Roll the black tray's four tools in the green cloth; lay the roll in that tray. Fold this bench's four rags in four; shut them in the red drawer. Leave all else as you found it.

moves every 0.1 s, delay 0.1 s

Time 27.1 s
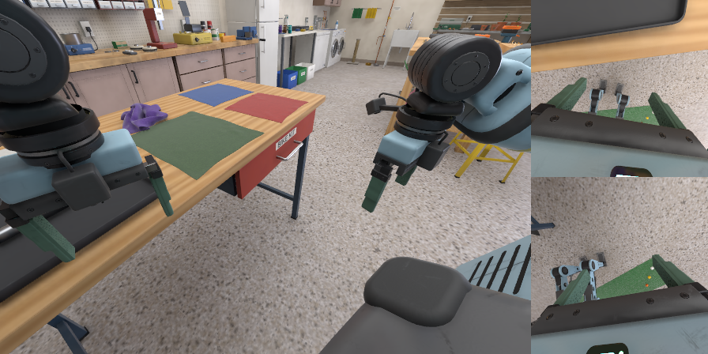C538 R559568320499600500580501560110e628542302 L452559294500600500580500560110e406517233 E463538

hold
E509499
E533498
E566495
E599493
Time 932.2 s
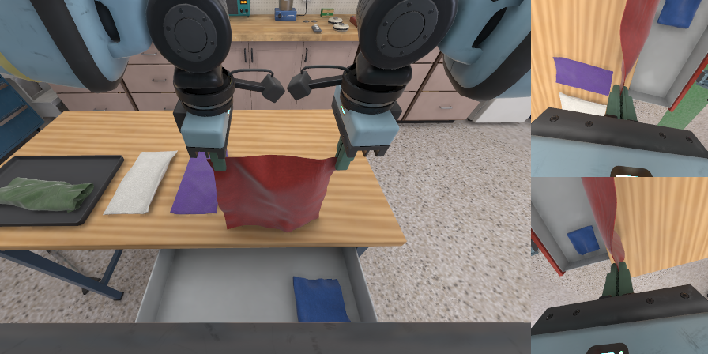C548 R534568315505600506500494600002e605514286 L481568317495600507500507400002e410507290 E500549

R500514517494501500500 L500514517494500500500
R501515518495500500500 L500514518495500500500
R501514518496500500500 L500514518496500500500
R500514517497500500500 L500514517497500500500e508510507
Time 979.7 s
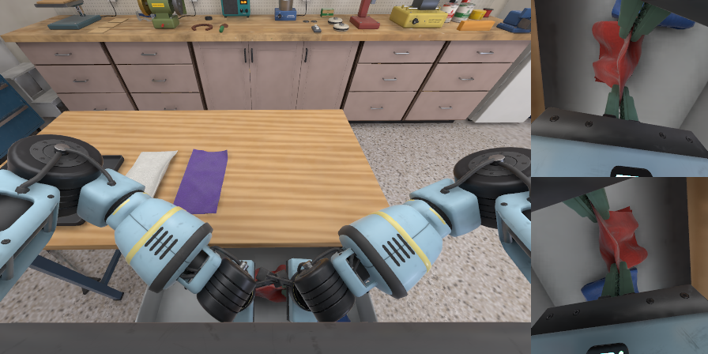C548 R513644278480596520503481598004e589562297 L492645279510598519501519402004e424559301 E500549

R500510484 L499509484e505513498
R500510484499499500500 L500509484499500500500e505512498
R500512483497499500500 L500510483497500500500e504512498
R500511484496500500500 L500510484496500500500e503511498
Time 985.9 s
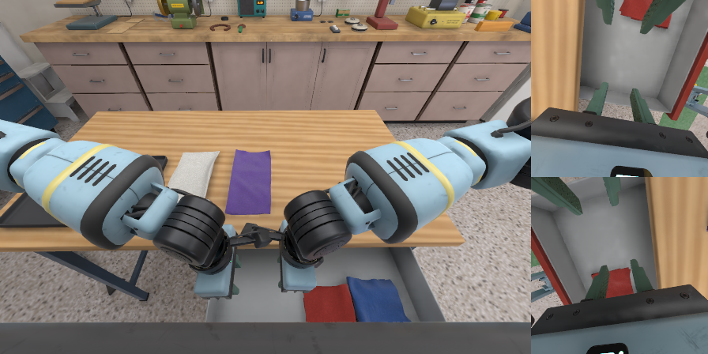C548 R510617281485599500500500600039e590540299 L485617282516599500499500400040e405538297 E500549

hold
hold
hold
hold
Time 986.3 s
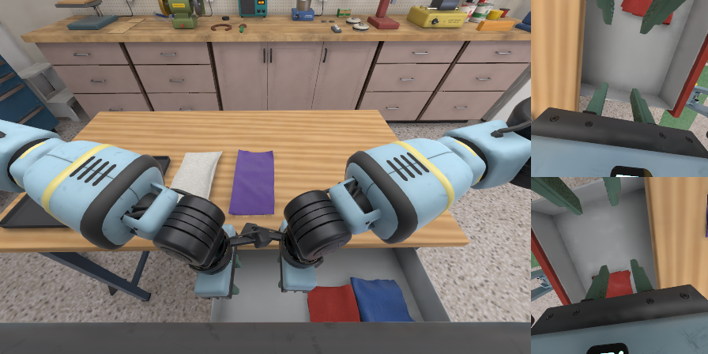C548 R510617281485599499500500600039e590540299 L485617282515599500499500400040e405538296 E500549

hold
hold
hold
R499495506500500500503 L500496506
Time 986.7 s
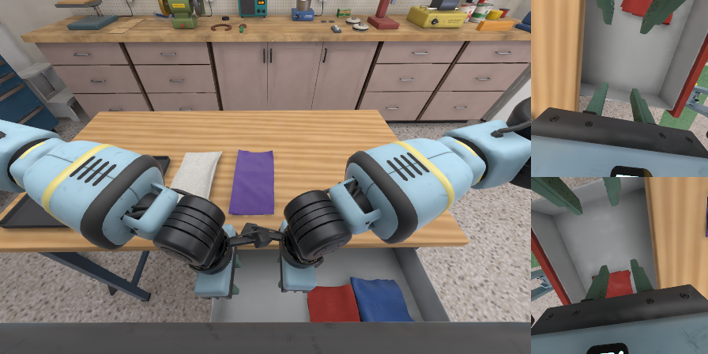C548 R510617281485599500500500600039e590540299 L485617282515599500499500400040e405538297 E500549

R498490513500500500507 L499491513500500500505
R497486521 L497486521
R497485526500500500503 L497485526500500501504
R496484530 L497485530
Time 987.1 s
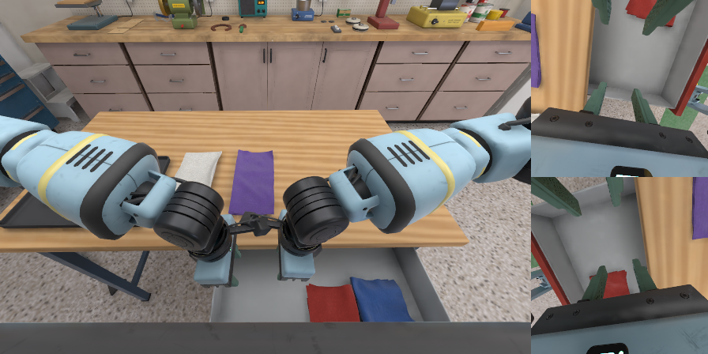C548 R509612288485599500500500600049e591537298 L484612288515599500499500400049e403534295 E500549

R496485531500500500503 L497486532500500500503
R496488533 L497488534
R496491533500500501503e497496501 L497491534500500500503e499495498
R495494535e496497501 L497494535500499499500e500497500
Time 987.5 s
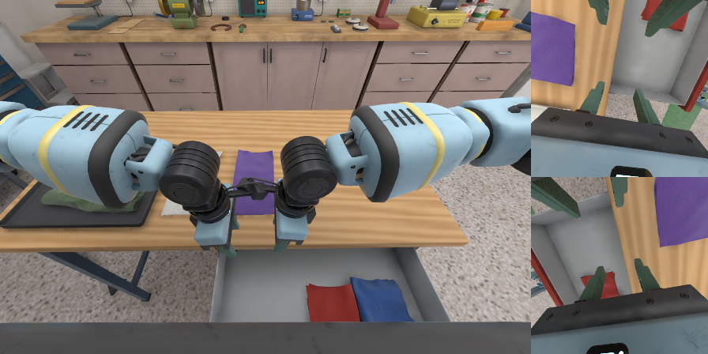C548 R507606304485599500500500600055e591535298 L483606304515599499499499400055e401532294 E500549

R495494538500500502503 L498495538501499499503
R494495539500500502500 L497496540501500498500
R494495540500501502500 L497496540
R494497540500501502500 L497496541500500498500
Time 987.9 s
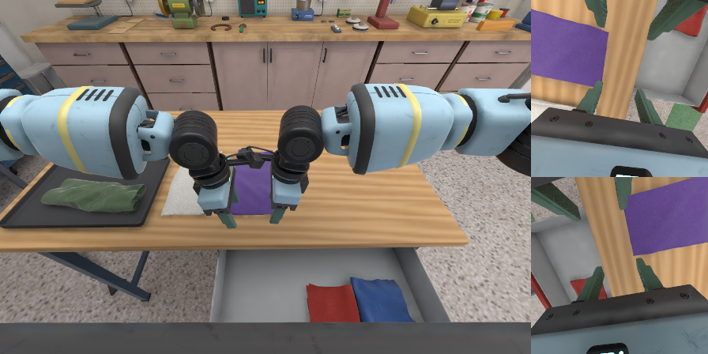C548 R505604318482598499500501600058e587536299 L482604318517598500500500400058e402533294 E500549

R495497539501500502500e487503504 L498497540500500498500e508503504
R497499537e486502503 L498499538e510503505
R498500535500500501503e485504504 L498500535e513504505
R498503534 L499503535e515507507
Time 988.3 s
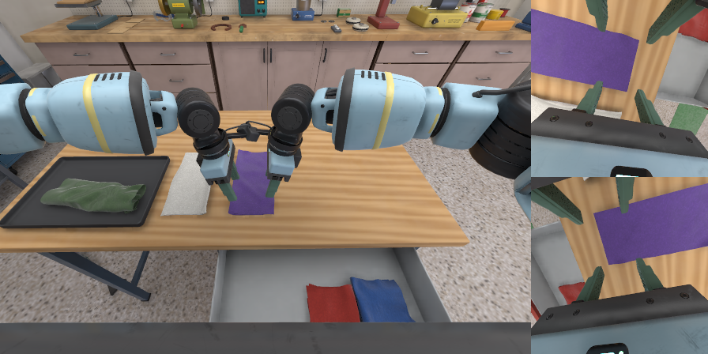C548 R503603335480598500500500600058e581538301 L481603335519598499499499400058e406535297 E500549

R499506535 L499507536e517509507
R499508534 L499508535e518510507
R499509531 L499508532e518509506
R500510524 L499510524e516509505
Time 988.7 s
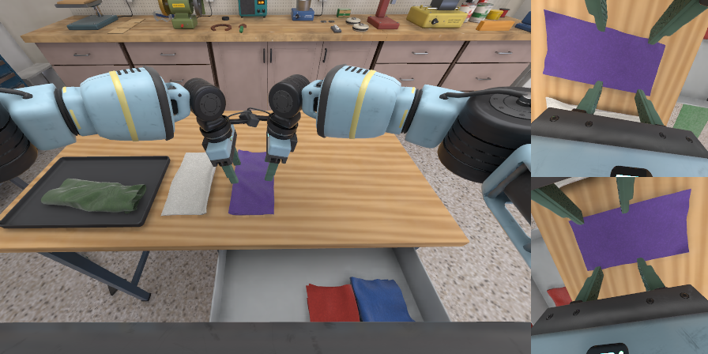C548 R502606350480598499500501600061e572543303 L480605350519598499499499400058e414540300 E500549

R500505518 L500505518
R500504509 L500503510
hold
hold
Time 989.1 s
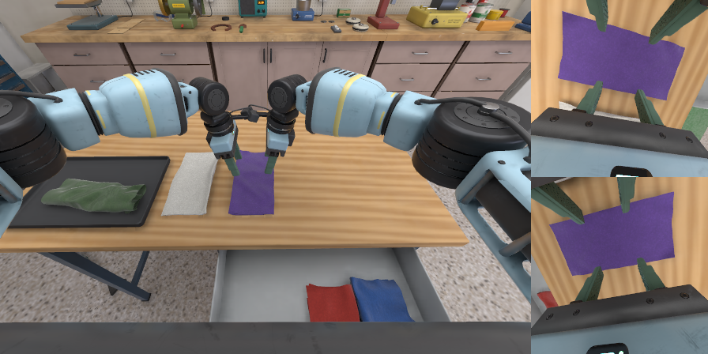C548 R502608356480598500500500600061e568545303 L480608357520598499499499400058e418542301 E500549

hold
R500503500 L500504500500500500503
R500507500 L500508501
R501512500 L501512501500500499500
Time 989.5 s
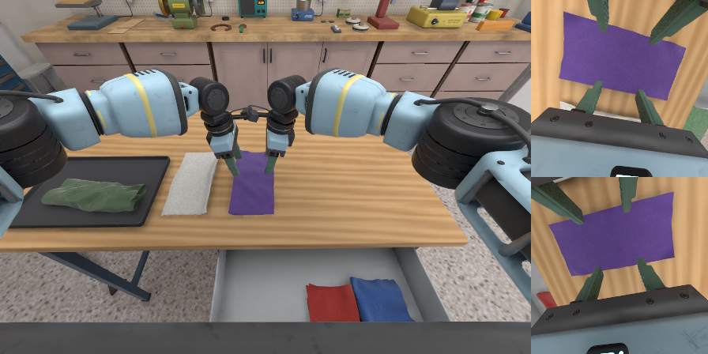C548 R502609356480598500500500600061e568545303 L480609357519598500499500400061e418543301 E500549

R501514500 L501514502
R500516500500500499500 L501516502
R500516500 L502516502
R500516500 L502516502
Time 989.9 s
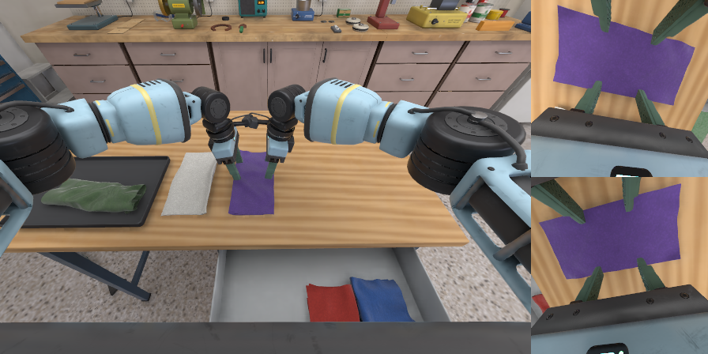C548 R502615356480598500500500600061e567549303 L481615357520598500499500400061e419547301 E500549

R501514500 L501515502501500500500
R500511500 L501512501
R500508500 L500508501
R500504500 L500504501
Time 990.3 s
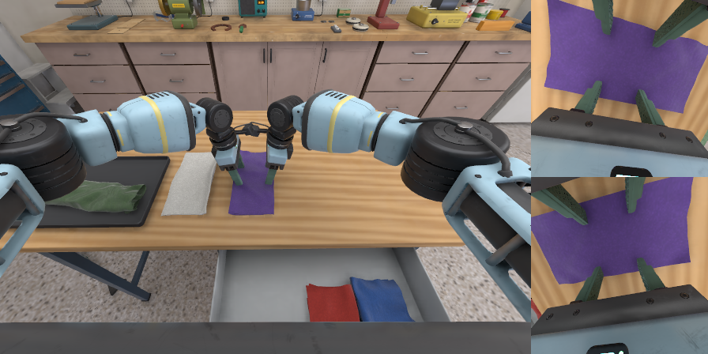C548 R502621356480598500500500600061e566552303 L481621358520598500499500400061e421550301 E500549

hold
hold
hold
R499502500 L500501500
R499504500 L501503500
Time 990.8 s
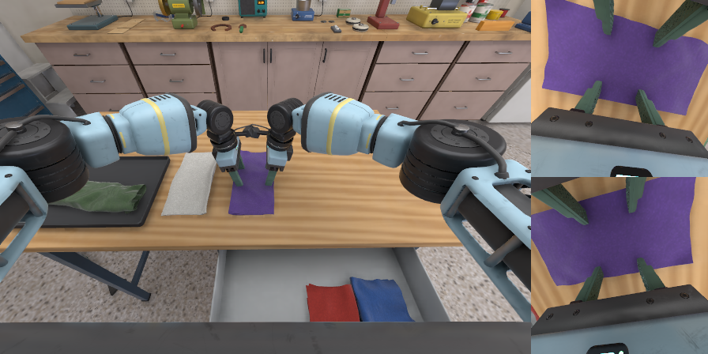C548 R502621356480598500500500600061e566552303 L481622358520598500499501400061e421550301 E500549

R499505500 L501505500
R499506500 L502506500
R499506500 L502507500
R499507500
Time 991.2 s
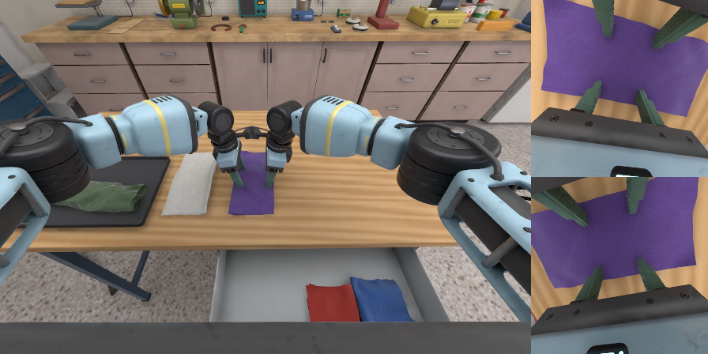C548 R502623357480598500500500600061e565554303 L482623359520598500500501400061e422551302 E500549

R499508500500500500492 L501507500500500500492
R499507500 L501506500
hold
hold
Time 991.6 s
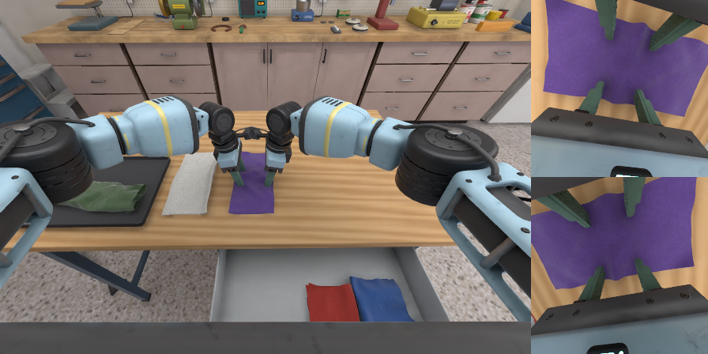C548 R501623357480598501501500600053e565554303 L482623359520598500499500400053e422551302 E500549

R500506501500500500492 L500506501500499500492
hold
L500506501500500500500
hold
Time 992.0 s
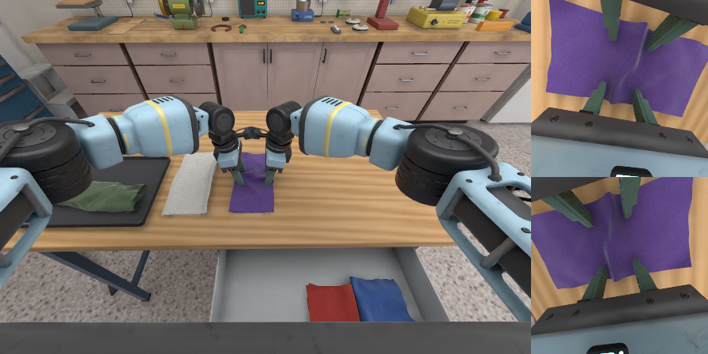C548 R501623357480598501501500600046e565554303 L482623359520598500500500400046e422551302 E500549

R501505501500500500493 L500506500500500500493
hold
R500506501
hold
R501506500500500499492 L499506501500500500492
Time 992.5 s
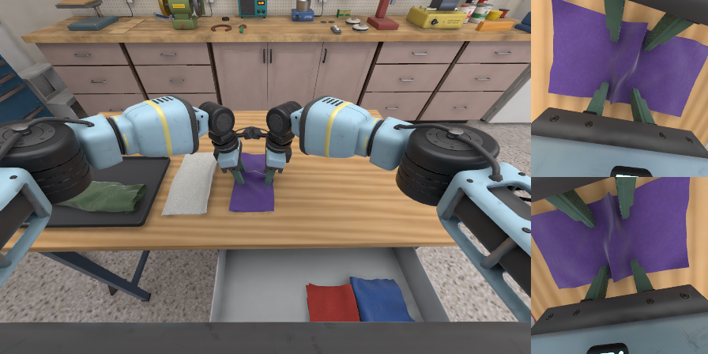C548 R501623357480598501501500600039e565554303 L482623359520598500500500400039e422551302 E500549

hold
R501507501
L500507500
R501506501499500500493 L500507500500500500493
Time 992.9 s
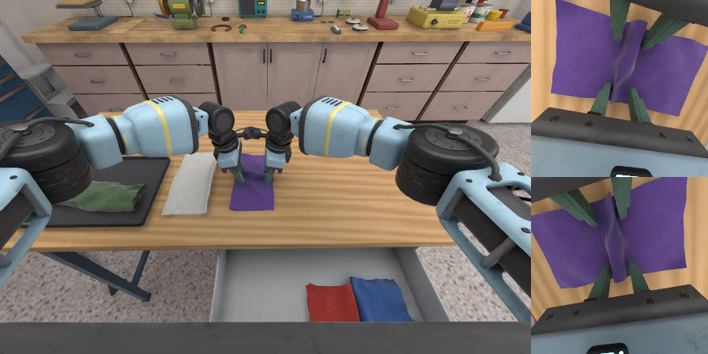C548 R501623357480598501501499600032e565554303 L482623359521598501500501400032e422551302 E500549

hold
R500507501 L499507501
hold
R500507500500499500492 L499507501500500501492
hold
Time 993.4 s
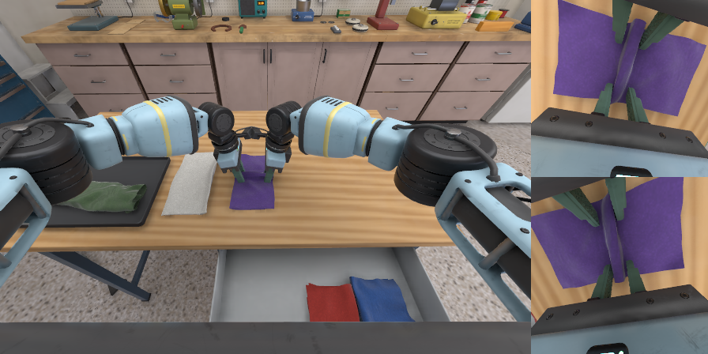C548 R501623357480598500500500600019e565554303 L482623359521598501500501400019e422551302 E500549

hold
hold
R501507501500500499492 L499506501500500500491
hold
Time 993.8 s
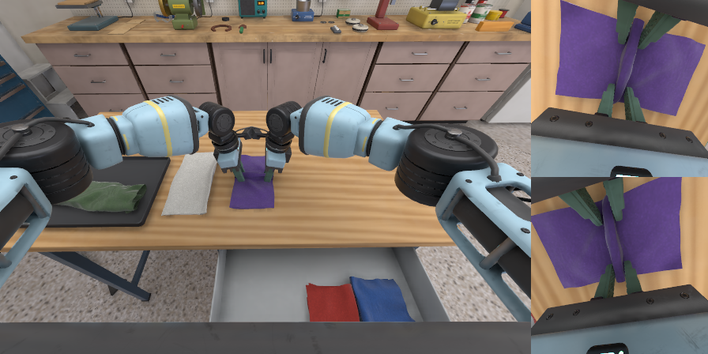C548 R501623357480598501500500600014e565554303 L482623359520598501500501400012e422551302 E500549

L499507500
hold
R501507501500500500493 L500507500499500500494
R501507501500500500493 L500507500499500500494
R501507501499500500494
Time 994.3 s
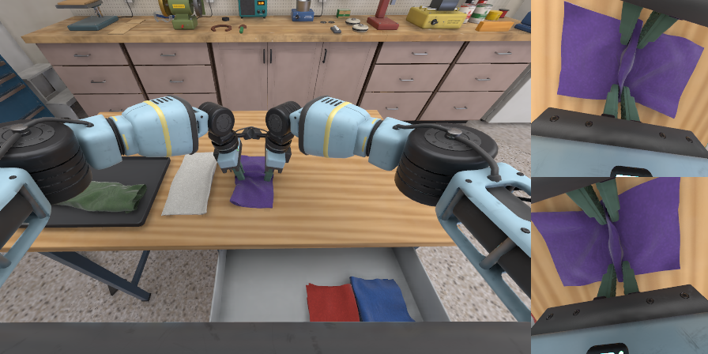C548 R501623357480598501500499600013e565554303 L482623359521598501500501400006e422551302 E500549

R501507501499500500494
R501507501500500500494
L500508499499500500490
hold
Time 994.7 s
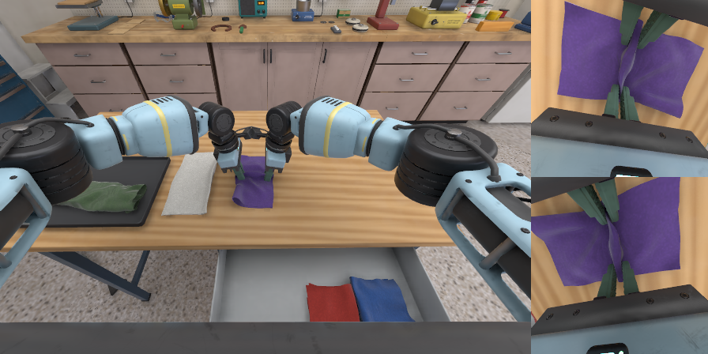C548 R501623357480598500500500600012e565554303 L482623359521598501500501400003e422551302 E500549

L499507499
hold
hold
L500508499
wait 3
R501502501 L499504499499501501500
R502497501 L499499499
R502491501 L498493498
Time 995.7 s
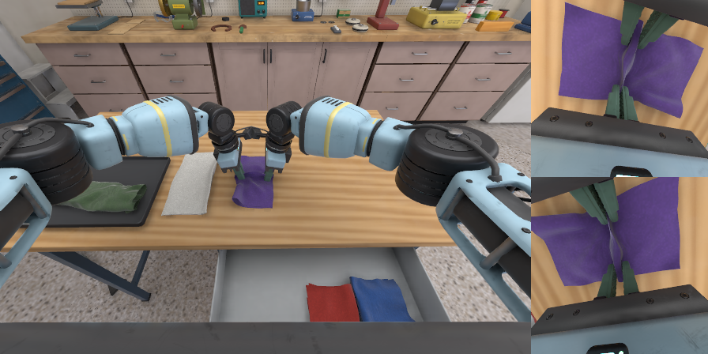C548 R501623356480598500500500600012e566554303 L482622358520598501499501400003e421551302 E500549

R502485500 L498486498499500501500
R503483498500500499500 L498484498
R504483498 L498484498499500501500
R503483498 L498484497
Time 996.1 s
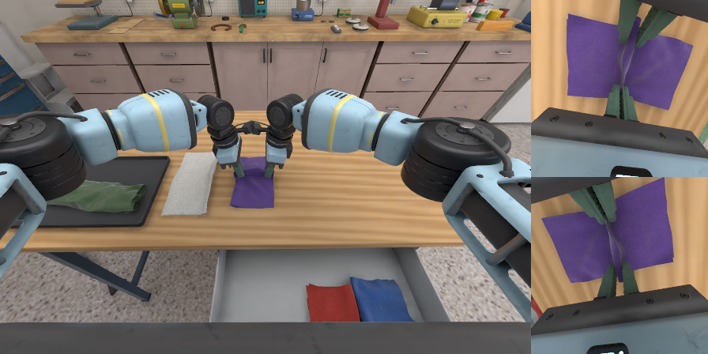C548 R502617356480598500500500600012e568550303 L482617357520598500499500400003e420548302 E500549

R503482496 L498484496
R504481494 L499483493
R505480492 L499481492e493485498
R505480491 L499481491
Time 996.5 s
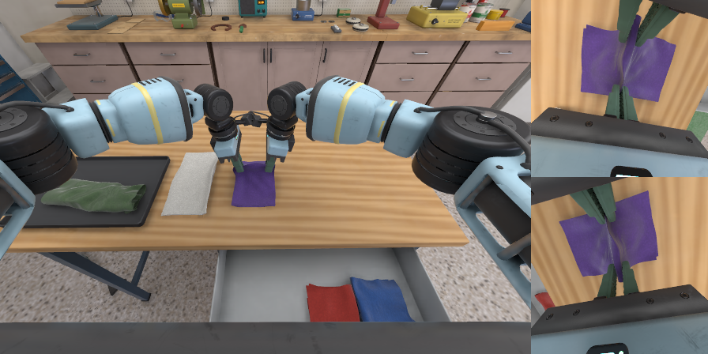C548 R502608353480598500500500600012e571546303 L483608355520598499499500400003e418543301 E500549

R505480490e512485499 L500481490
R504482489e510485499 L500482489
R504482490 L499482490
R504483490 L500484491
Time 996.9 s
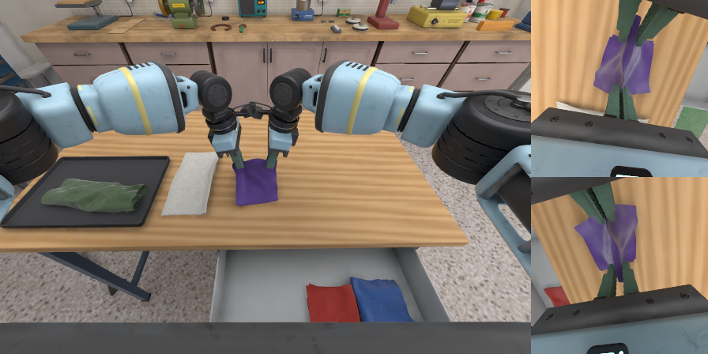C548 R503601349481598500500500600012e576540302 L484601350520598499499500400003e415538300 E500549

R504486491 L500487491
R504489493 L500490493
R503492495 L499492495
R502496497 L498496497
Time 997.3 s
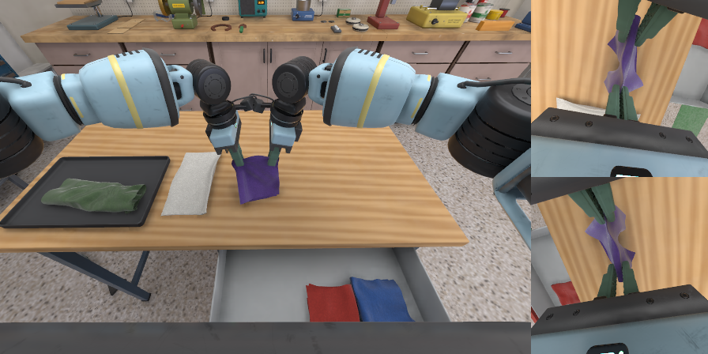C548 R504595346480598500500500600012e578537302 L484596347520598499499499400003e414535299 E500549

R502498499
hold
hold
hold
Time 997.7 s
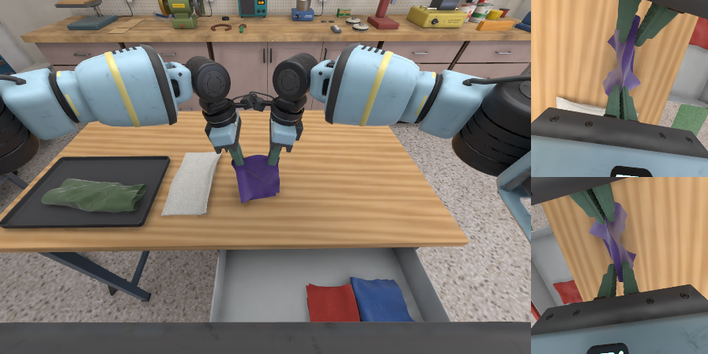C548 R504595345480598500500500600012e579537302 L484595347520598499499499400003e413535299 E500549

hold
hold
hold
hold
